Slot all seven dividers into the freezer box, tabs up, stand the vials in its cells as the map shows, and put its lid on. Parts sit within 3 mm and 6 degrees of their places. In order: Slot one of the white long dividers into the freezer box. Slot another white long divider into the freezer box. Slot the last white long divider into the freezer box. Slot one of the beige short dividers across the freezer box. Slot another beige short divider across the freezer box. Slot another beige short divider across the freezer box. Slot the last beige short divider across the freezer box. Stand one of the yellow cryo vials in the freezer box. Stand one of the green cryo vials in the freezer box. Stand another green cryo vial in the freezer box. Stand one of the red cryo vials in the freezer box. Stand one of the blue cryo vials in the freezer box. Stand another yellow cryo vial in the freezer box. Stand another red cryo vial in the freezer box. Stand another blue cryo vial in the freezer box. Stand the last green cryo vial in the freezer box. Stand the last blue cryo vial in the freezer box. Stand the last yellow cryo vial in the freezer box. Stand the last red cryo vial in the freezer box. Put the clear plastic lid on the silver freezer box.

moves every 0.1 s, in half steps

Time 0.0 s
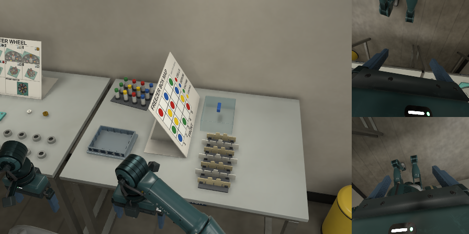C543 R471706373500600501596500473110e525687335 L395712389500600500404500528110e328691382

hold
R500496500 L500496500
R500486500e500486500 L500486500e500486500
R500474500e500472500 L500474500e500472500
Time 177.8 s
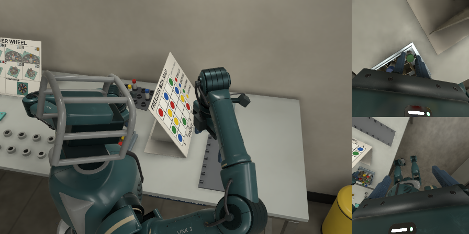C543 R518669408500600500548500412110e529650343 L442760519520597511552499414027e356711503

L504448513497500501500
L508454529496496503505
L513472558497492505500e532494534
L518494583496488507504
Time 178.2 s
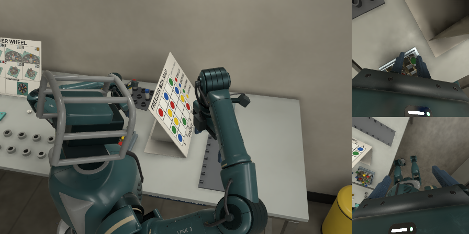C543 R518669408501600500548500412110e530650343 L444752528517598510555499416032e360710507

L520506600496486507500
L522510606495484509500
L522510606495484509500
L522510606495484509500
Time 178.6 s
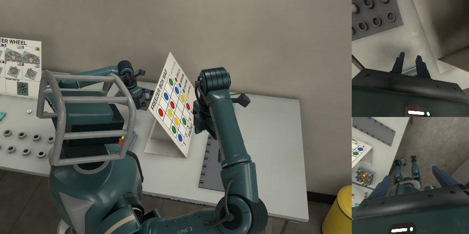C543 R518669408501600500548500412110e530650343 L448754550510599507564499423031e371703517

L523510609494484508500
L523510609494484508504
L523510607496484507500
L523508607496486507500
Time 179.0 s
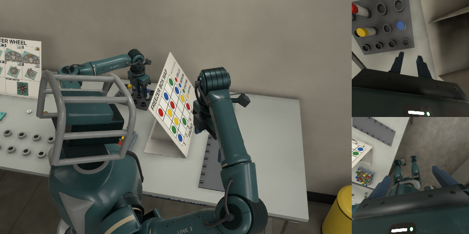C543 R518669408501600500548500412110e530650343 L453756573503600503573500431035e388697526

L519508593496488507500
L516508578497488505500
L510506555498492504500
L507504535499496502504
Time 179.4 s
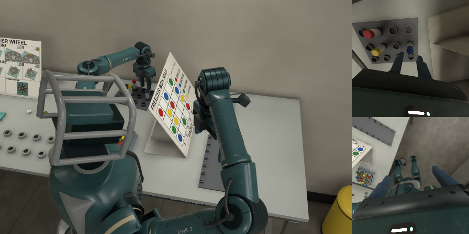C543 R518669408501600500548500412110e530650343 L456757587500600500577500436035e406694531

L502502517
hold
L499500502502500501497
hold
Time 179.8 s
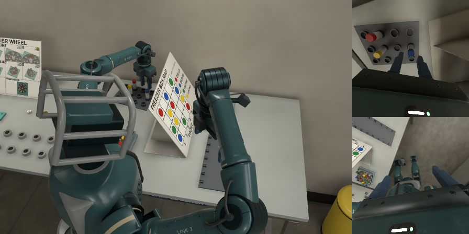C543 R518669408500600500548500412110e530650343 L456757589499600500577501437036e409694531

hold
hold
hold
L500520500
L503536499501498498500
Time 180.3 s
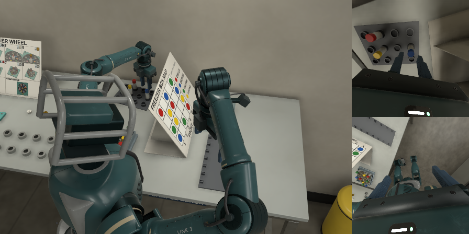C543 R518669408500600500548500412110e530650343 L456759589499600500577501437036e409695531

L503538499
L500530500e506502501
L500516500
hold
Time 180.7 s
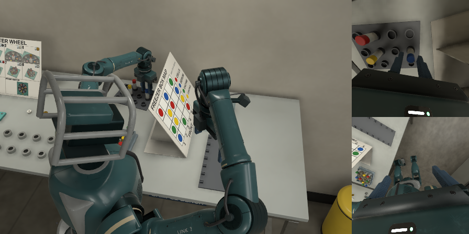C543 R518669408500600500548500412110e530650343 L457765589500600500578501437036e410696531

hold
L500500500500500500477
hold
hold
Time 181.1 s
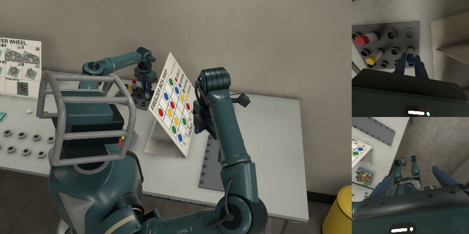C543 R518669408500600500548500412110e530650343 L457765589500600500578500437020e410696531

hold
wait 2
L500496500
L500482500
L499464497
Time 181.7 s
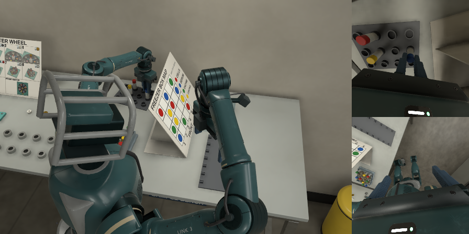C543 R518669408500600500548500412110e530650343 L457764589500600501578501437019e410695531

L496448487500502500500
L493440469500504500500
L487452442500508500500
L482470418498510499500
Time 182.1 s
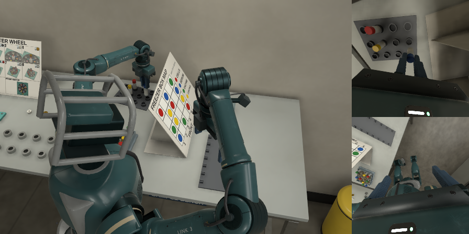C543 R518669408500600500548500412110e530650343 L456753582500600501576501435019e401693530

L477482405497512501500
L476486399497514501500
L476486398498514499500
L477486396498514499500
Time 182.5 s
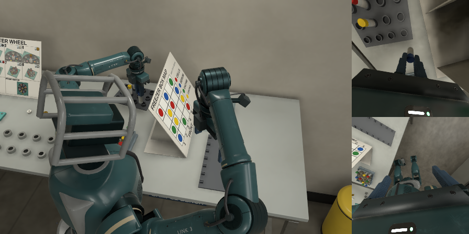C543 R518669408500600500548500412110e530650343 L451749561501600501569501428019e384697525

L477486396497514501500
L477486396497514501500
L476486398497512501500e457528473
L476486398498512499500e464530474
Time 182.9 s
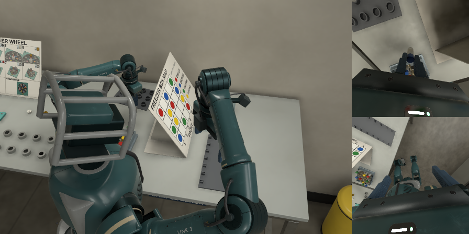C543 R518669408500600500548500412110e530650343 L446745540501600501562500422019e373703519

L476486398496514500500
L476486398496514500500
L479488406497512501500
L482492421497510501500
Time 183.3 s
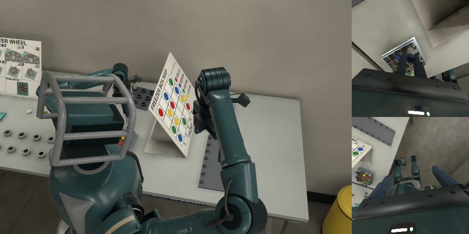C543 R518669408500600500548500412110e529650343 L441742519502600501555500416019e367707514

L488508444497508501500
L492522467
L497528485e493510492
L498522495
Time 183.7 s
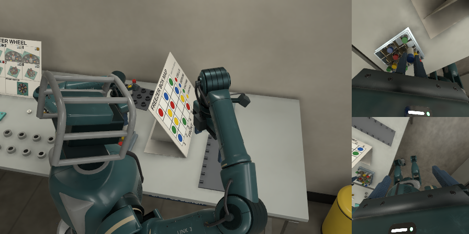C543 R518669408500600500548500412110e529650343 L439746511501600500552499414019e365709512

L501512498
hold
hold
L499500502
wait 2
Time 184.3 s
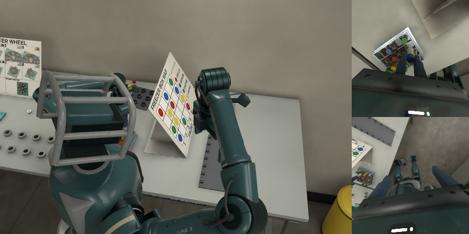C543 R518669408500600500548500412110e530650343 L439747511502600499552499414019e365709512

hold
L501514498501500503500
L503530499
L502546501501500503500
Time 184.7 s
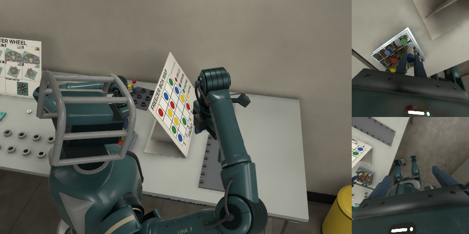C543 R518669408500600500548500412110e530650343 L439751510500600500552500414019e365709512

L499554502
L498552499
L500542500
L500530500e501502498
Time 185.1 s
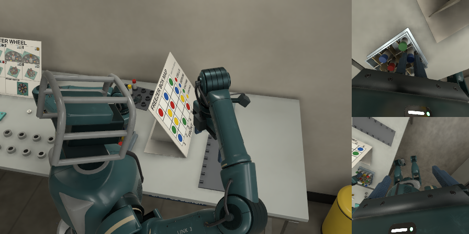C543 R518669408500600500548500412110e530650343 L439761510500600500552500414019e364708511

L500518500e501506498
L500508500
L500502500500500500514
L500502500500500500508
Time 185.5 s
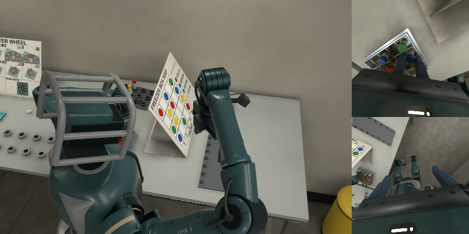C543 R518669408500600500548500412110e530650343 L439763510500600500552500414030e364708511

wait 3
L500500500
hold
hold
L500478500
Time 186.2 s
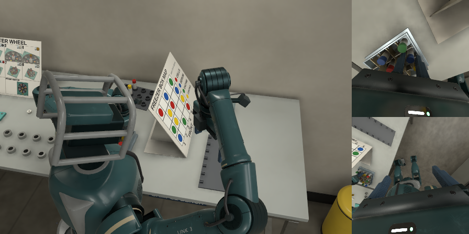C543 R518669408500600500548500412110e530650343 L439763510500600500552500414027e364708511

L499458502500502500500
L500448513500506500500
L499452533500510500505
L495472565499518502500
